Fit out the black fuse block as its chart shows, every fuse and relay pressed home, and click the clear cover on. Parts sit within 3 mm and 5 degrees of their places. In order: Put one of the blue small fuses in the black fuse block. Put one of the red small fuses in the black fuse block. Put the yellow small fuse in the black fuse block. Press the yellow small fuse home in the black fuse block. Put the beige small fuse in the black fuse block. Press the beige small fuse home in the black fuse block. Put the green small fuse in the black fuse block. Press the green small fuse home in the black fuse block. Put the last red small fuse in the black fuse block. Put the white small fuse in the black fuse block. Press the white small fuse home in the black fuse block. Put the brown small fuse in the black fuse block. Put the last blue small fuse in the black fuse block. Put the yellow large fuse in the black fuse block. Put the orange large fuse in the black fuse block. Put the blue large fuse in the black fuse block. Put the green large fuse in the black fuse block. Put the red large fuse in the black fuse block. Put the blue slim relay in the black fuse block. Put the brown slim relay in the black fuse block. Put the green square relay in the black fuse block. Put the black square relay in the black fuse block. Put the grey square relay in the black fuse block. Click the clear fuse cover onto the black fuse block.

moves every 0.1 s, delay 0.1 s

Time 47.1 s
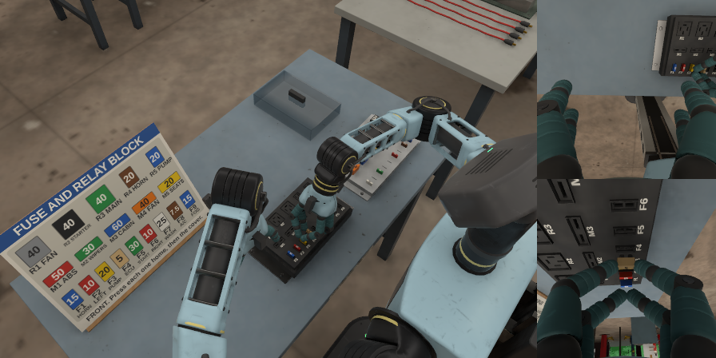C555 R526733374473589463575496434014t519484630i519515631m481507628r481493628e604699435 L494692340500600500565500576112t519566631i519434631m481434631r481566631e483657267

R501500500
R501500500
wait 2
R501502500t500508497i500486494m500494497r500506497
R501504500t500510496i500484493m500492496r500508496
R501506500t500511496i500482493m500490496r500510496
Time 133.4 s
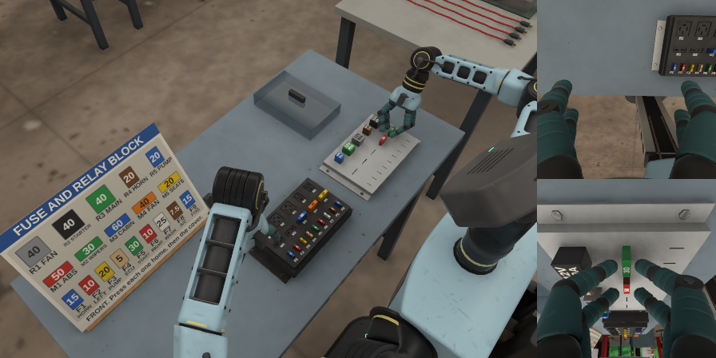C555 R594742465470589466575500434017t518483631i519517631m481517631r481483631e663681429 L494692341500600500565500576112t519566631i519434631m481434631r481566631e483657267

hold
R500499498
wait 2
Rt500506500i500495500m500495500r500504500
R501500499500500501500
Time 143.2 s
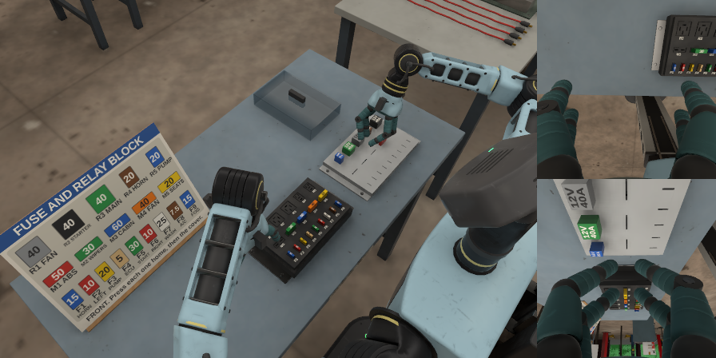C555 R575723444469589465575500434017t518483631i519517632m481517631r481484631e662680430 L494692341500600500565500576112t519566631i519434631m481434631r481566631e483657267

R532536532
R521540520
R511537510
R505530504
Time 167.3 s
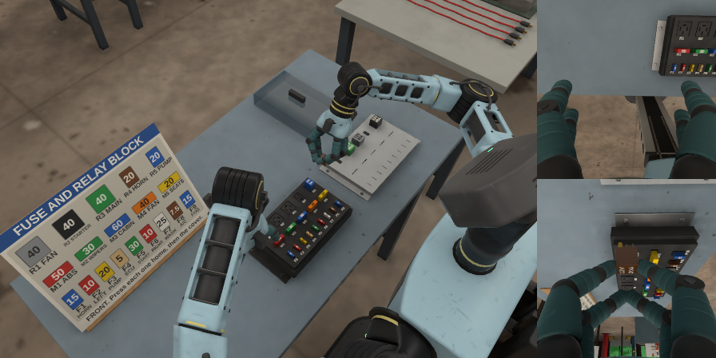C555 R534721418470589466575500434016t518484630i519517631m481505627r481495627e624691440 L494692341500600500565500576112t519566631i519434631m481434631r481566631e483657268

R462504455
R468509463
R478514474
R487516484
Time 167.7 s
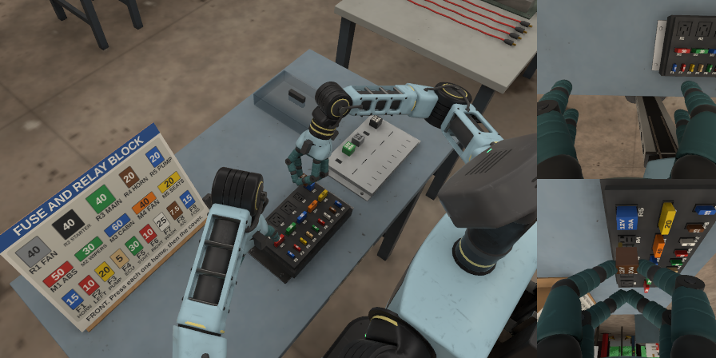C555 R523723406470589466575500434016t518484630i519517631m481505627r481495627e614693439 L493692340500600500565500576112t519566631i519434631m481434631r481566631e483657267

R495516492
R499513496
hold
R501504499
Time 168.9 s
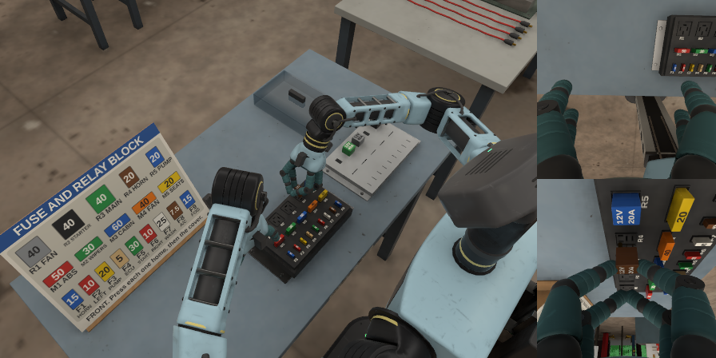C555 R521729403470589466575500434016t518484630i519517631m481505627r481495627e611695438 L494692340500600500565500576112t519566631i519434631m481434631r481566631e483657267

Rt500518492
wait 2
R502501499t500518493i500468483
R502502499
R501504499500500499500
R501505500
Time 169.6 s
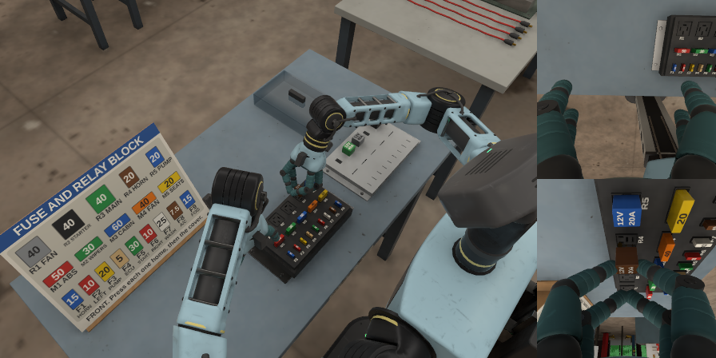C555 R521729403470589466575500434016t518484631i519517631m481505627r481495627e611696438 L494692340500600500565500576112t519566631i519434631m481434631r481566631e483657267

R501506500i501470483m500485491r500515491
R501506500
R501507500i501470484m500485492r500515492
R501507500
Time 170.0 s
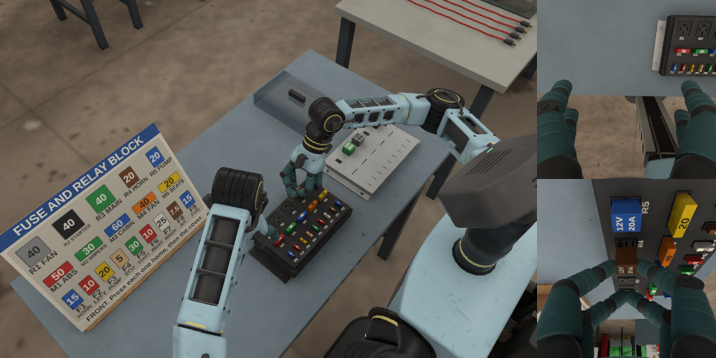C555 R521731403471589466575499434016t518484631i519516631m481505627r481495627e611696438 L494692340500600500565500576112t519566631i519434631m481434631r481566631e483657267

R501507500
R501508500
R501508500t501518493i501471485m500486492r500514492
R501509500
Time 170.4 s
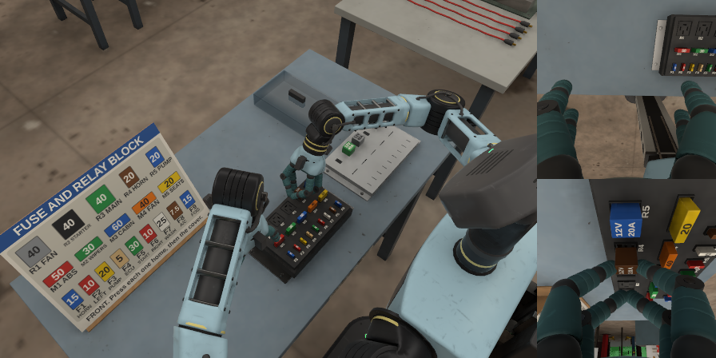C555 R521733403470589466575499434016t518484631i519516631m481505627r481495627e611697438 L494692340500600500565500576112t519566631i519434631m481434631r481566631e483657267

R500510500
R500510500
hold
hold
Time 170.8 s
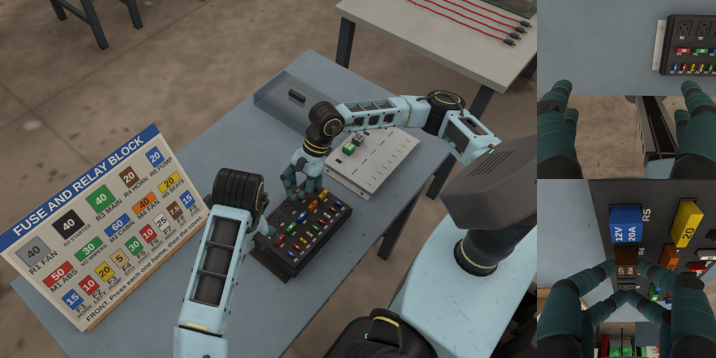C555 R521734403470589466575500434016t518484631i519516631m481505627r481495627e611697438 L494692340500600500565500576112t519566631i519434631m481434631r481566631e483657268

hold
R501503499t500509497i500485494m500493496r500507496
R501500499t500501500i500501500m500499500r500499500
Rt500498500i500502500m500502500r500498500
R501498499t500496500i500504500m500504500r500496500
R501493499t500490500i500508500m500513502r500488502
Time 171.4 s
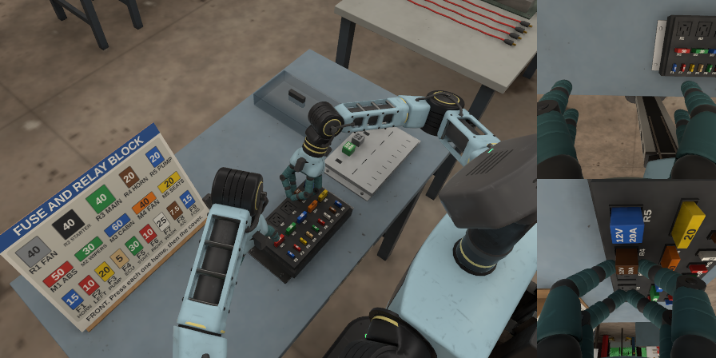C555 R521735403471589466575499434021t518482631i519519631m481507627r481492627e611697438 L493692341500600500565500576112t519566631i519434631m481434631r481566631e483657268

R502486499t500490500i500509500m500515503r500486503
R503478501t500495500i500505500m500514503r500486503
R506473506m500510502r500490502
R517474519
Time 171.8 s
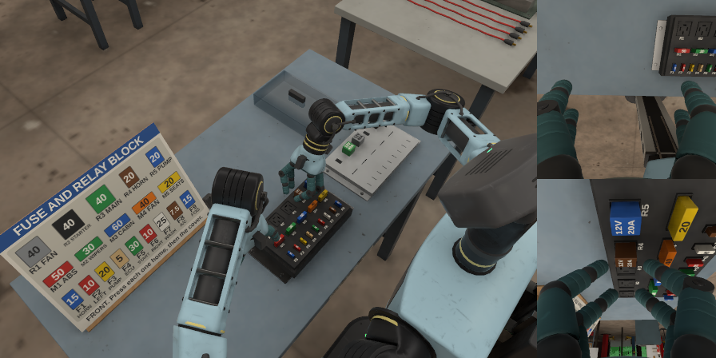C555 R521730403470589466575499434037t518473631i519526631m481521630r481479630e611695438 L494692340500600500565500576112t519566631i519434631m481434631r481566631e483657267

R530477532
R541485544
R546492550m500501500
R548498552
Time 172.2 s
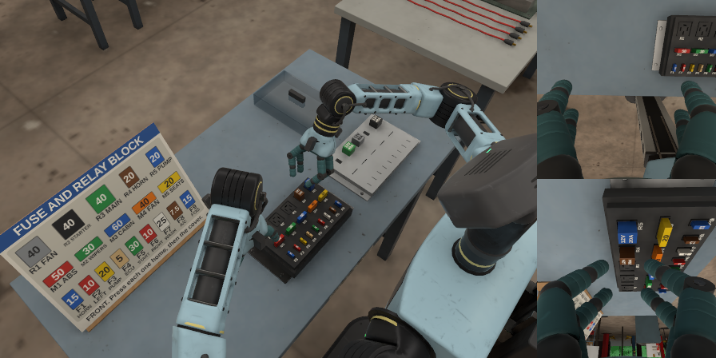C555 R531723414470589466575500434036t518474631i519526631m481525631r481475631e623692440 L494692340500600500565500576112t519566631i519434631m481434631r481566631e483657267

R548500552
R548500553501500500500r500499500
R548502552
R545510550
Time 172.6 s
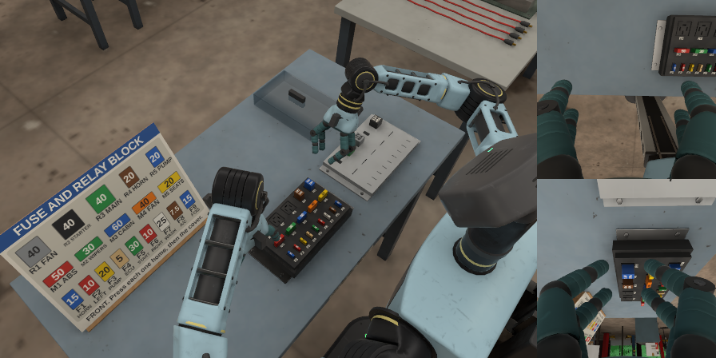C555 R544723430470589466575500434036t518474631i519526631m481525631r481475631e635690440 L494692341500600500565500576112t519566631i519434631m481434631r481566631e483657267

R541521544
R530531532
R519537520
R509536509
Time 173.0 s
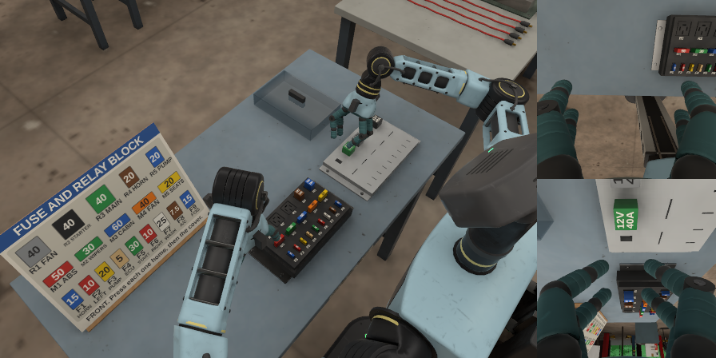C555 R557728445469589466575500434036t518474631i519526631m481525631r481474631e645689437 L494692341500600500565500576112t519566631i519434631m481434631r481566631e483657267

R504530503
R502522500
R501515499
R501509499
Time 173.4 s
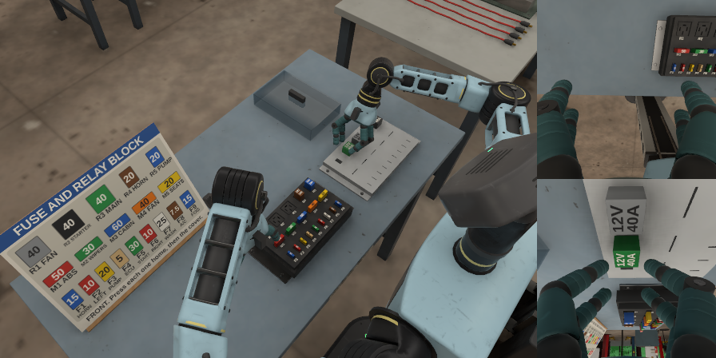C555 R559740448470589466575500434036t518474631i519526631m481525631r481474631e647691436 L494692341500600500565500576112t519566631i519434631m481434631r481566631e483657267

hold
hold
hold
hold
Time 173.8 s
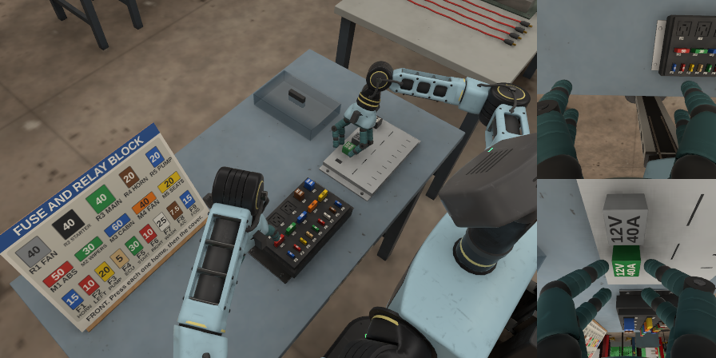C555 R559741448470589466575500434036t518474631i519526631m481525631r481474631e647691436 L494692341500600500565500576112t519566631i519434631m481434631r481566631e483657267

hold
hold
R500499498
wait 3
R500500499499500501500t500505500i500494500m500495500r500505500
Rt500503500i500496500m500497500r500503500
Rt500510497i500484495m500484496r500516496
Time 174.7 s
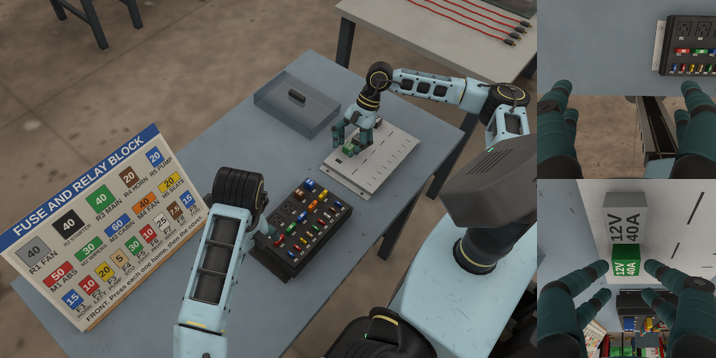C555 R559741448470589466575500434035t518475631i519526631m481525631r481475631e647691436 L494692341500600500565500576112t519566631i519434631m481434631r481566631e483657267

R501500499t500504500i500495500m500496500r500504500
Rt500501501i500499501m500497501r500503501
Rt500498501i500502501m500499502r500501502
Rt500501500i500498500m500500501r500500501
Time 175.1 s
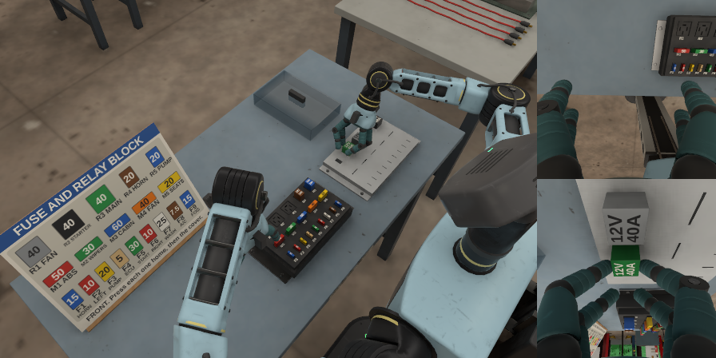C555 R559742448469589466575500434025t518479631i519520631m481517630r481483630e647691436 L494692341500600500565500576112t519566631i519434631m481434631r481566631e483657267

Rt500512496i500482493m500484494r500516494
Rt500522491i500468485m500472485r500528485
R500498499t500526488i500463478m500467479r500533479
R500493499t500524489i500464479m500478485r500523485
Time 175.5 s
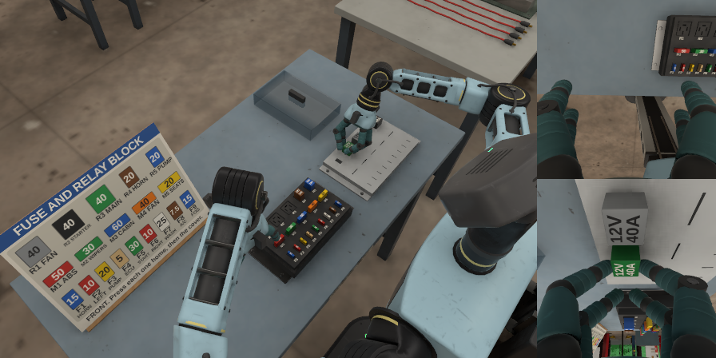C555 R559742448469589465575500434022t518481630i519519631m481505626r481494627e647691436 L494692341500600500565500576112t519566631i519434631m481434631r481566631e483657267

R500487498t500524489i500463479m500478486
R500479498
R498472496i500464480m500479487r500521487
R492462489
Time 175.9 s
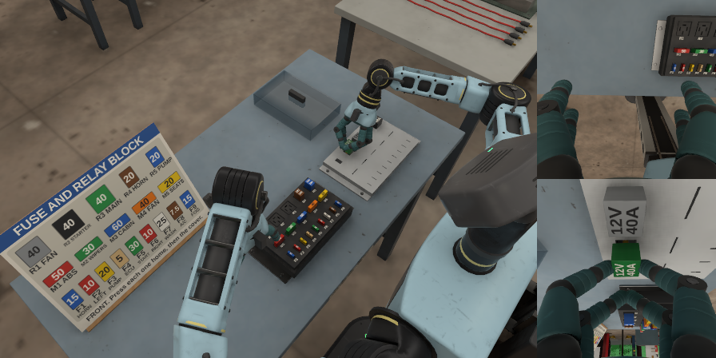C555 R559737447469589466575500434021t518481630i519519631m481505626r481495626e647690437 L494692341500600500565500576112t519566631i519434631m481434631r481566631e483657267

R484455480
R474459469t500523490i500465480e480496507
R466468459e473499508
R460481453i500465481m500480487e467503508
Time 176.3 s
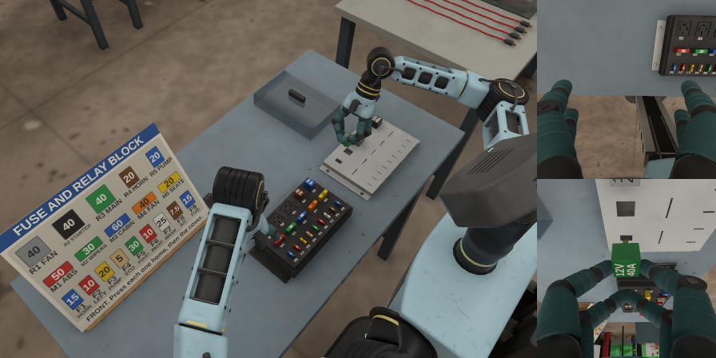C555 R555725442469589466575500433021t518481630i519519631m481505626r481495626e644689438 L494692341500600500565500576112t519566631i519434631m481434631r481566631e483657267

R457490450e461507507
R456496448r500520488e459506506
R456498448500500500500t500522491m500480488e455506504
R456499448
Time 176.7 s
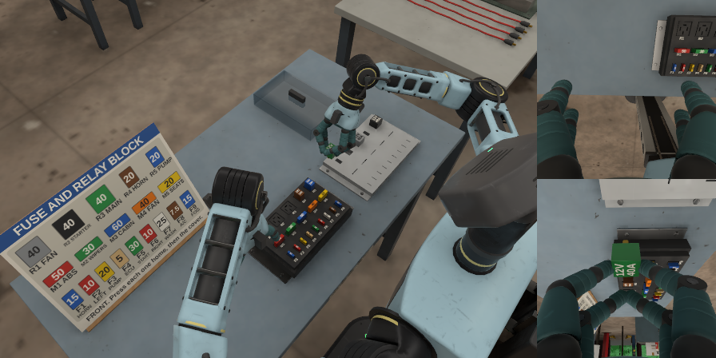C555 R541721426470589466575500434021t518481630i519519631m481505626r481495626e632690440 L494692341500600500565500576112t519566631i519434631m481434631r481566631e483657267

R456499448
R456500448
R457501449
R462506455i500466482m500481488
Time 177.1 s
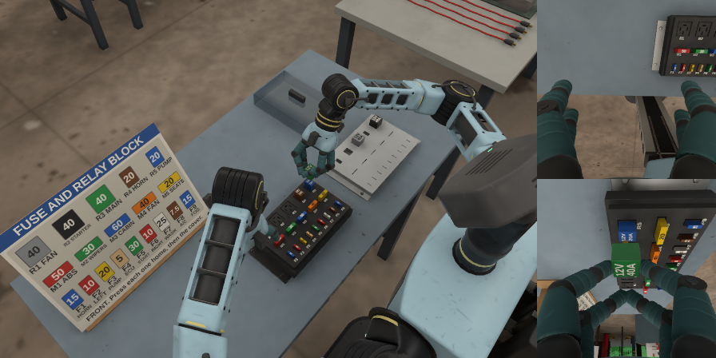C555 R524721407470589466575499434021t518481630i519519631m481505627r481494627e611692439 L494692341500600500565500576112t519566631i519434631m481434631r481566631e483657267

R469511463500500501500
R480516475
R489518485
R496517493
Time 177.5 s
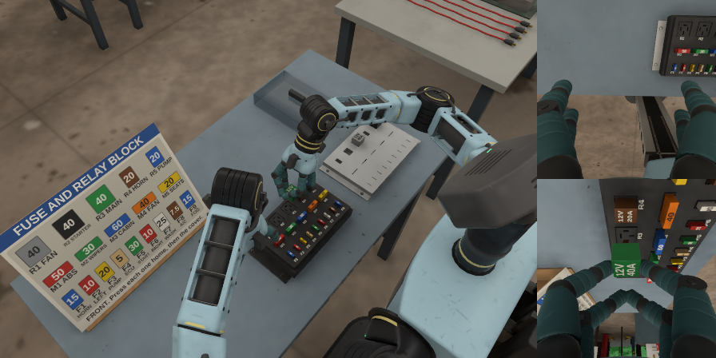C555 R514725395470589466575500434021t518481630i519519631m481505627r481495627e602694436 L493692340500600500565500576112t519566631i519434631m481434631r481566631e483657267

R499514498
R500509499
hold
Rt500521491i500467482r500519488
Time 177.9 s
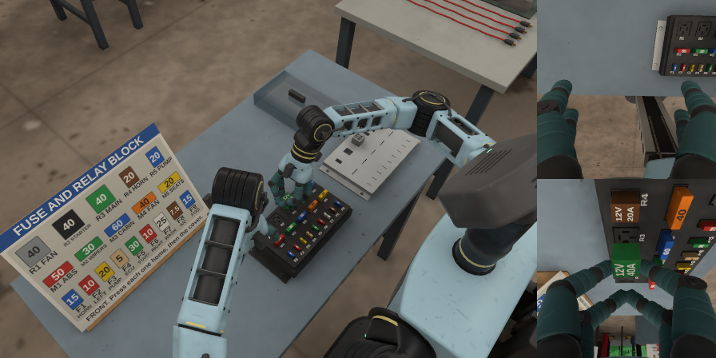C555 R513729394470589466575500434021t518481630i519519631m481505627r481495627e602696436 L494692340500600500565500576112t519566631i519434631m481434631r481566631e483657267

hold
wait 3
R502499501
Ri500466481
hold
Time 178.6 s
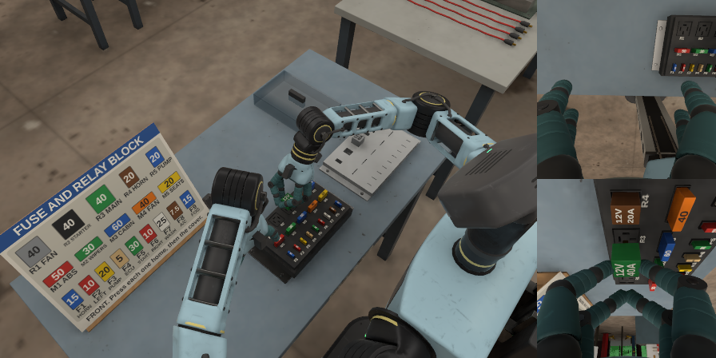C555 R514729394470589466575500434021t518481630i519519631m481505627r481494627e602696436 L494692340500600500565500576112t519566631i519434631m481434631r481566631e483657267

hold
hold
R502501499
R502502499
R502504499
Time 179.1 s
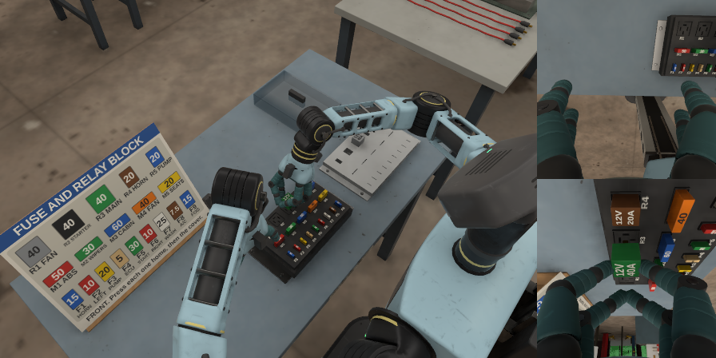C555 R514730394470589466575500434021t518481630i519519631m481505627r481494627e602696436 L494692340500600500565500576112t519566631i519434631m481434631r481566631e483657267

R501505500
R501506500
R501506500
R501506500
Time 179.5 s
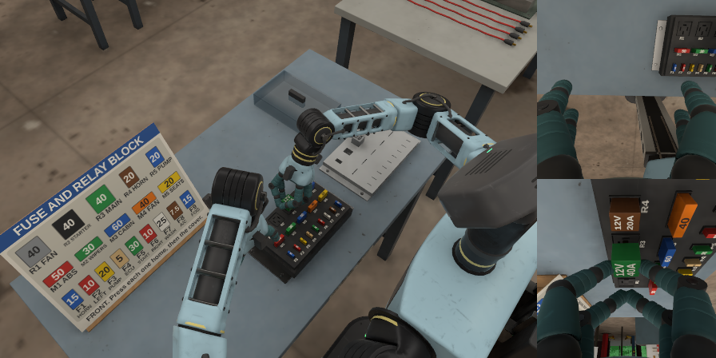C555 R514731394470589466575500434021t518481630i519519631m481505627r481494627e602697436 L494692340500600500565500576112t519566631i519434631m481434631r481566631e483657267

R501507499
R501507499
R501507500
R501508500500500499500
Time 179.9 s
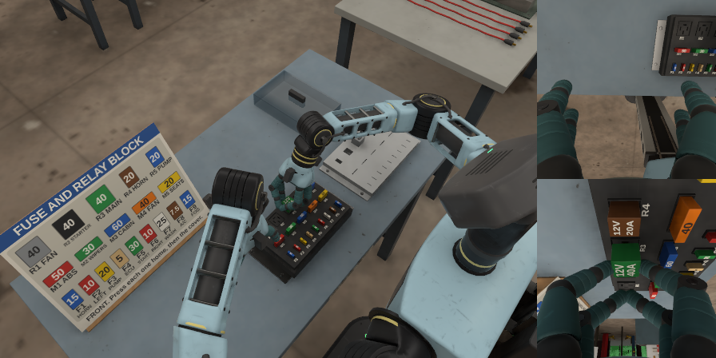C555 R514733394470589466575500434021t518481630i519519631m481505627r481494627e603697436 L494692340500600500565500576112t519566631i519434631m481434631r481566631e483657267

R501509500
R501510500
R501510500
Rt501522491i499465481m500480487r500520487
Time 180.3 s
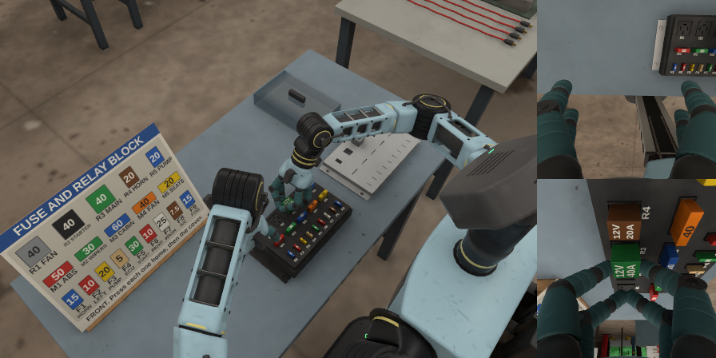C555 R514735394470589466575500434021t518481630i519518630m481505627r481494627e602698435 L494692340500600500565500576112t519566631i519434631m481434631r481566631e483657268

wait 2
R501503500t500513496i499479492m500488494r500512494
R501501500t500501500i500498500m500499500r500501500
R501500500t500498500i500502500m500502500r500498500
R501498499t500496500i500504500m500504500r500496500
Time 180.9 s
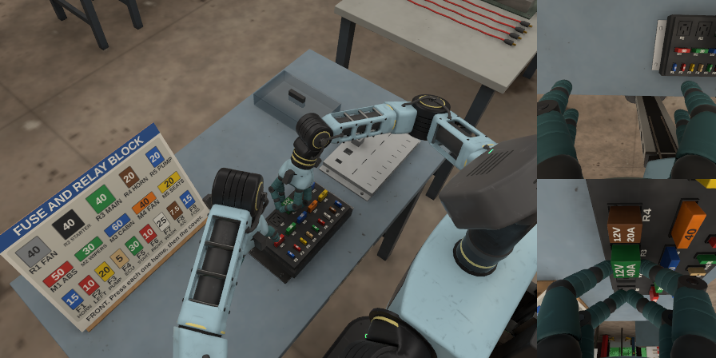C555 R514735394471589466575500434022t518480630i519519631m481505627r481494627e602698435 L494692340500600500565500576112t519566631i519434631m481434631r481566631e483657268

R501494499t500493500i500506500m500512501r500488501
R502487499t500492501i500507500m500515503r500486503
R503479501t500497501i500504500m500514503r500486503
R506472504i500501500m500510502r500490502
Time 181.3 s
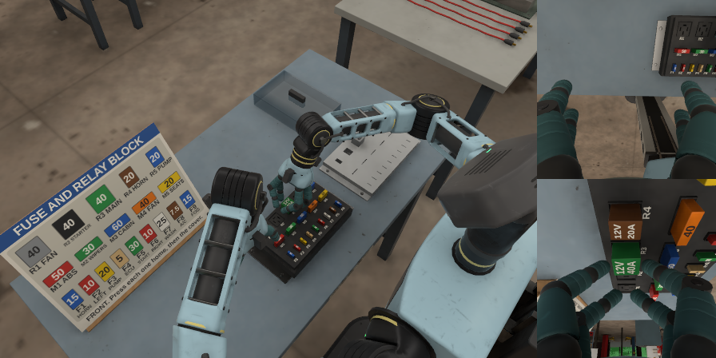C555 R514733395471589466575499434037t518473631i519526631m481517629r481483629e602697436 L493692340500600500565500576112t519566631i519434631m481434631r481566631e483657267

R517471517m500506501r500494501
R529474531m500504501
R540482543r500498501
R546490549
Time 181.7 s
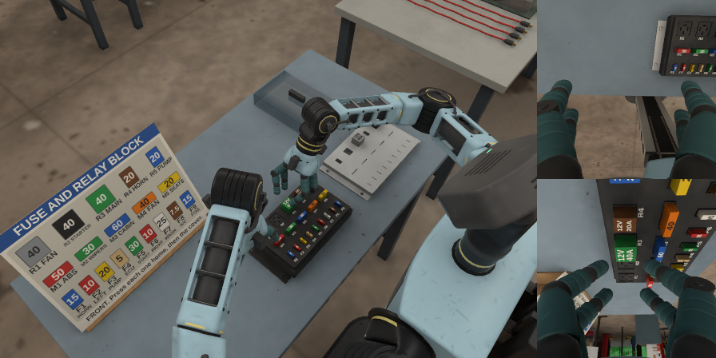C555 R518724399470589466575500434036t518474631i519526631m481524630r481475630e606694438 L493692340500600500565500576112t519566631i519434631m481434631r481566631e483657267

R548496552
R549499553m500501500
R548500553t501500500
R549501552
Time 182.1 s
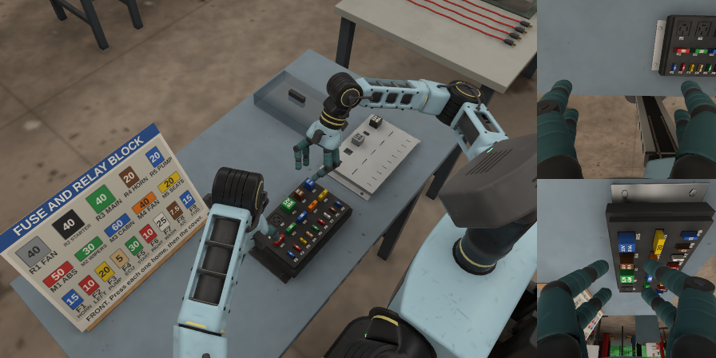C555 R535722419470589466575500434036t518474631i519526631m481526631r481474631e628691440 L494692341500600500565500576112t519566631i519434631m481434631r481566631e483657267

R549500553
R549500553
R549500553
R549500553
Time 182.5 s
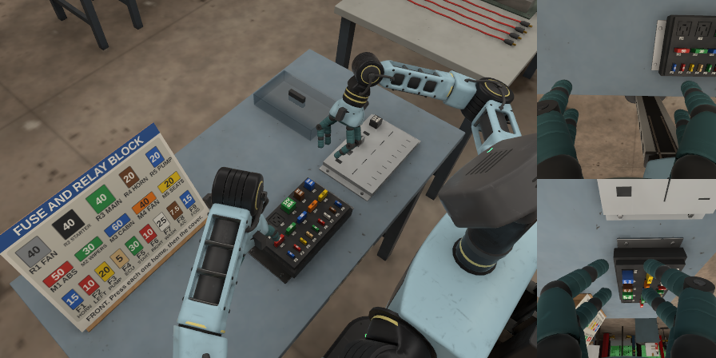C555 R550722436470589466575500434036t519474631i519526631m481526631r481474631e641688439 L494692341500600500565500576112t519566631i519434631m481434631r481566631e483657267

R548500553
R548500552
R548500552501500500500
R548501551
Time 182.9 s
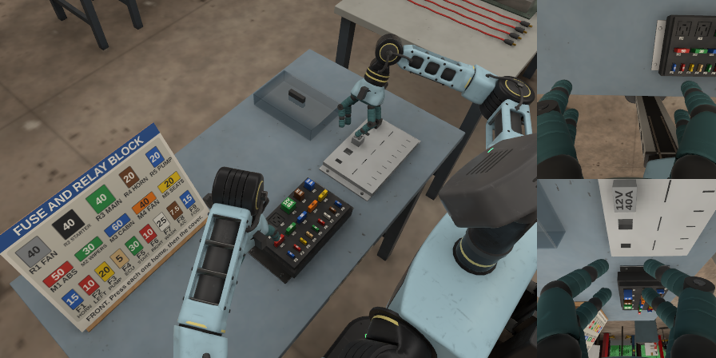C555 R564722452470589466575500434036t519474631i519526631m481526631r481474631e648686437 L494692341500600500565500576112t519566631i519434631m481434631r481566631e483657267

R545511548
R540523543
R530534531
R519540519
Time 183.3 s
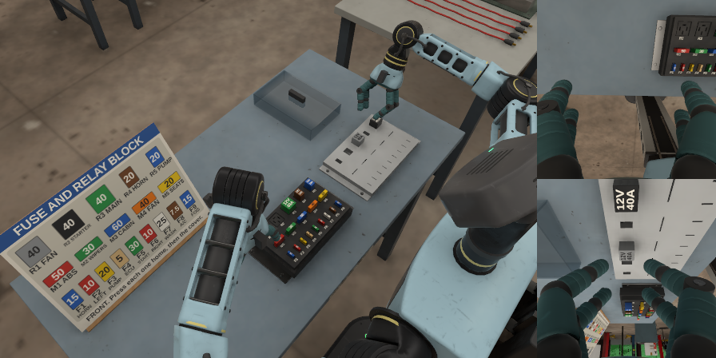C555 R578725469469589466575500434036t519474631i519526631m481526631r481474631e651686436 L494692341500600500565500576112t519566631i519434631m481434631r481566631e483657267

R509537508
R504530502
R502522500
R501516499
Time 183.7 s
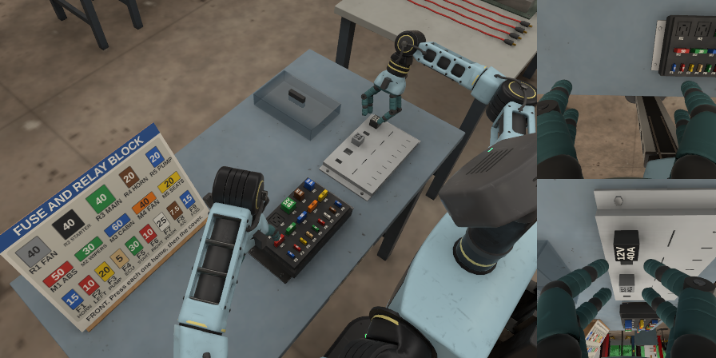C555 R583737474470589466575500434036t519474631i519526631m481526631r481474631e650688436 L494692341500600500565500576112t519566631i519434631m481434631r481566631e483657267

hold
hold
hold
hold
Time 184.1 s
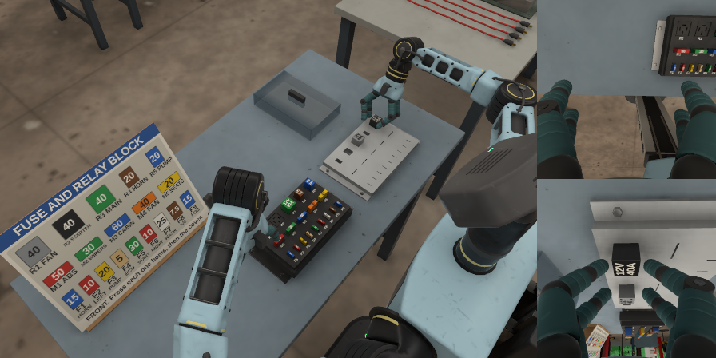C555 R583741474470589466575500434036t519474631i519526631m481526631r481474631e650689435 L494692341500600500565500576112t519566631i519434631m481434631r481566631e483657267

hold
hold
R500499498
R499499498
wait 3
R501500498t500506500i500494500m500494500r500506500
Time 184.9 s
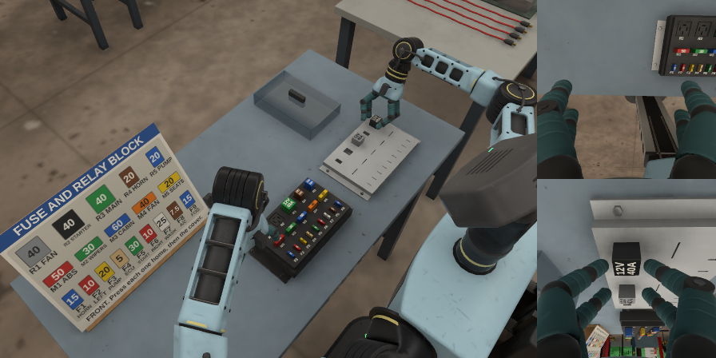C555 R583741474470589466575500434036t519474631i519526631m481526631r481474631e650689435 L494692341500600500565500576112t519566631i519434631m481434631r481566631e483657268

R501500498499500501500t500504499i500496499m500496499r500504499
Rt500511497i500484495m500484495r500517495
Rt500505500i500495500m500495500r500505500
Rt500499501i500502501r500503501
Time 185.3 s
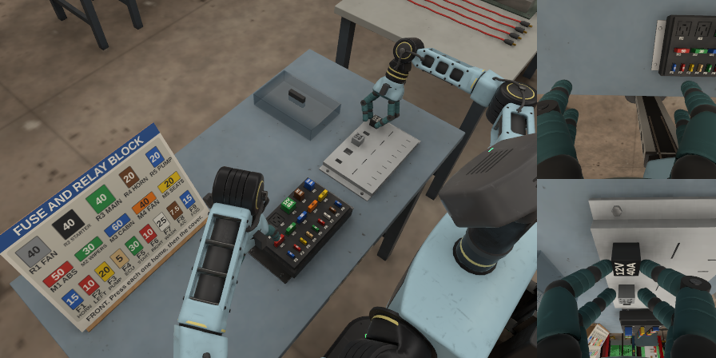C555 R583742474469589465575500434024t519480630i519520630m481516629r481485629e650689435 L494692341500600500565500576112t519566631i519434631m481434631r481566631e483657267

Rm500500502r500500502
R500500499t500505499i500493498m500496499r500505499
Rt500516494i500477491m500480491r500521491
Rt500525489i500464482m500468482r500532481
R500498499t500525487i500463479m500470481r500530480
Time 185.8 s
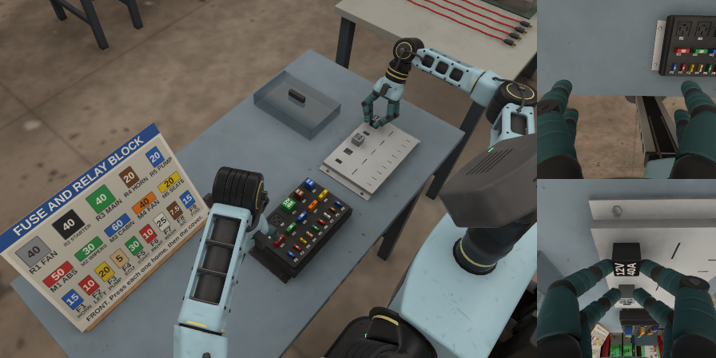C555 R583742474469589465575500434022t519481630i519520630m481508627r481494627e650689435 L494692341500600500565500576112t519566631i519434631m481434631r481566631e483657267

R500493499t500524489i500463480m500477486r500522485
R500487498i500465481m500479487r500521487
R500479497t499522490e500493501
R498471495i500465482m500480488e500492501
